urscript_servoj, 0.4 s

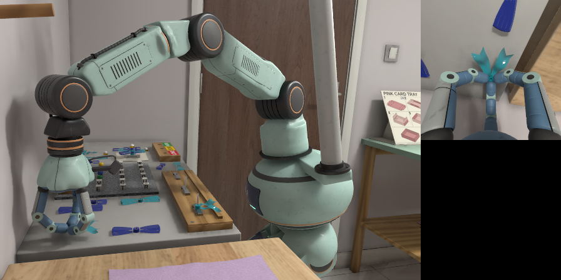R joints -37 51 58 -7 62 -42, 497 398 14, 0 1 -100, 14 99 1, 7, tips 0 -13 133, 11 8 134, -7 4 133. Torso joints 177. Base. Camera 333 1022 314, -15 -97 -19, -99 14 4
servoj([-0.6517, 0.8963, 1.0166, -0.1286, 1.0735, -0.7291])
rq_move(242)
set_thumb([0.000, -0.013, 0.133])
set_index([0.011, 0.008, 0.134])
set_middle([-0.007, 0.004, 0.133])
set_torso([0.177])
set_base([0.000, 0.000, 0.0000])

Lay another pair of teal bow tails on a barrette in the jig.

servoj([-0.6527, 0.8877, 1.0145, -0.1278, 1.0848, -0.7298])
rq_move(255)
set_thumb([0.000, -0.011, 0.132])
set_index([0.008, 0.004, 0.132])
set_middle([-0.005, 0.003, 0.132])
